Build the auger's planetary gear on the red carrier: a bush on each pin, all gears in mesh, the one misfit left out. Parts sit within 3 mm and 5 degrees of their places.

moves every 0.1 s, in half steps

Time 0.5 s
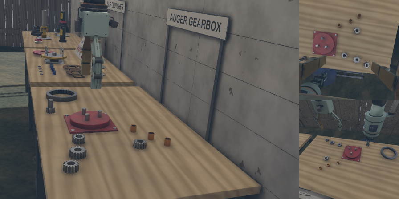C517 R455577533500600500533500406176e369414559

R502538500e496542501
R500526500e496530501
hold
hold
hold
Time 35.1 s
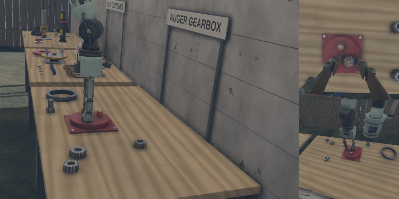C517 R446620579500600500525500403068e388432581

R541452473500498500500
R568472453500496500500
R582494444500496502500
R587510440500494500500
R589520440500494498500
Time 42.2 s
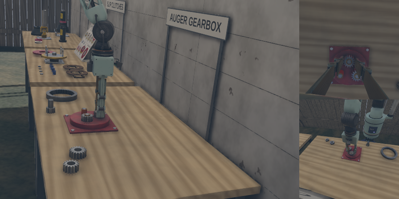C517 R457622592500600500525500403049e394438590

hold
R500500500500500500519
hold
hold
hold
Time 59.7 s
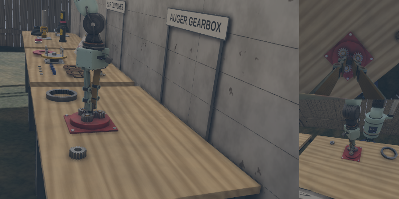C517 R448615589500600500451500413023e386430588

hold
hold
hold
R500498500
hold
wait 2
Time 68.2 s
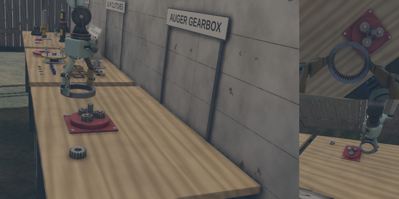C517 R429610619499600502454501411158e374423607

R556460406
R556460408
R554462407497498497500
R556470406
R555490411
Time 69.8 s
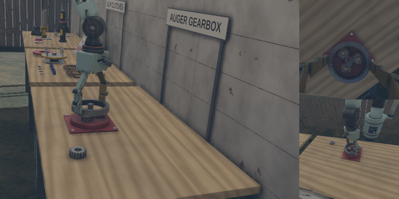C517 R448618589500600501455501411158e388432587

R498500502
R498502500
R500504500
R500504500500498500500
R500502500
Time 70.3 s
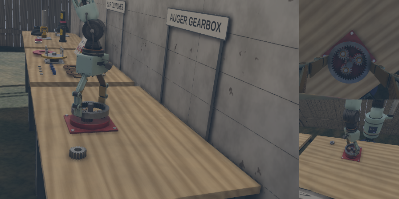C517 R448622589500600501455500411158e390434588

R500502500
R500502500
R500502500
R498502500
R498504500
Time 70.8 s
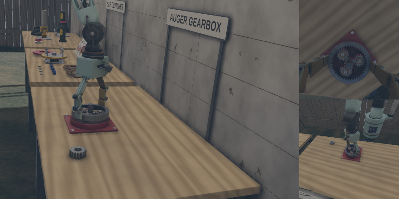C517 R448624589500600501456500410158e392436588

R498504500
R500502500
R500500500
R500498500
hold
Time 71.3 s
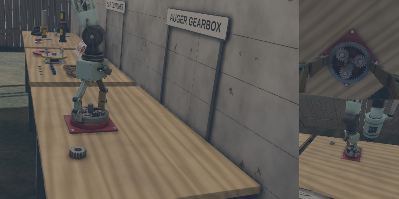C517 R448627589500600500455500410158e394437588

hold
hold
R500492500
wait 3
R500500500500500500517
hold
hold
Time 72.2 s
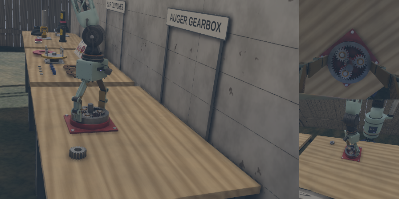C517 R448627589500600500455500410163e394437588

hold
hold
hold
R500492500
R500472500
R500446500
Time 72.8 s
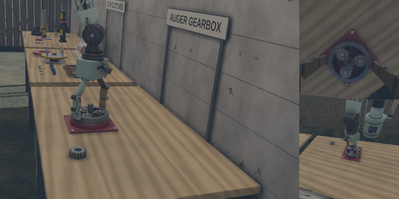C517 R448625589500600500455500410176e392436588

R500418500
R500404500
R500400498
R500410500
R498430500
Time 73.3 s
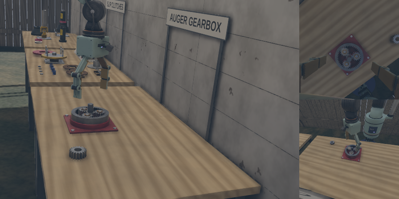C517 R448601589501600500455501410176e376422588

R500452500
R502480500
R500494500
hold
hold
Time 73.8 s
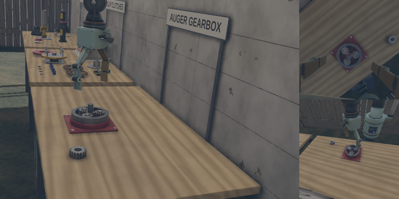C517 R448594589500600500455500410176e372420588

hold
R500502500
hold
hold
hold
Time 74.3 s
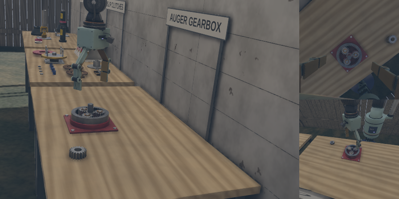C517 R448595589500600500455500410176e372420588

hold
hold
hold
hold
hold
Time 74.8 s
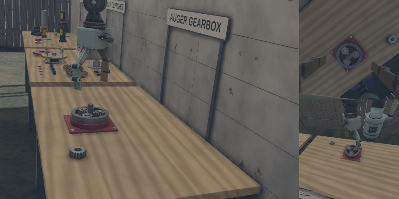C517 R448595589500600500455500410176e372420587

done
